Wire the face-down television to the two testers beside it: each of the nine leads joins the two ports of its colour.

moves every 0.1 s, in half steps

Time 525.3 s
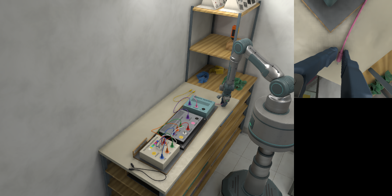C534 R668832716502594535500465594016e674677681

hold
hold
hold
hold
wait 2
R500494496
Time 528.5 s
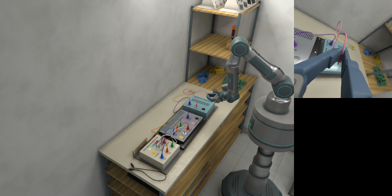C534 R616777667454542578573468560008e643652620

R414540412519514548500
R417552412519514550500
R423560417518512549500
R428566421517512545500
R433572427513510534500
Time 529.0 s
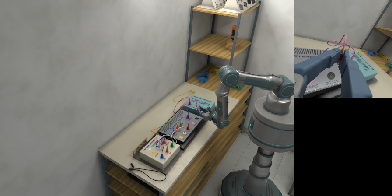C534 R595792645454509588588493547008e623687590

R439574432509506523500
R451564447
R465548464501498504500
R481524482498498501500
hold
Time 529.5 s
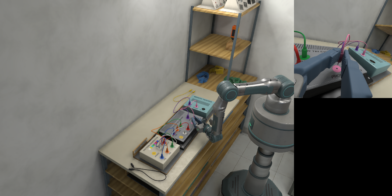C534 R585804634455502589589499545008e621708578

hold
hold
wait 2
R502498504
R503498505
hold
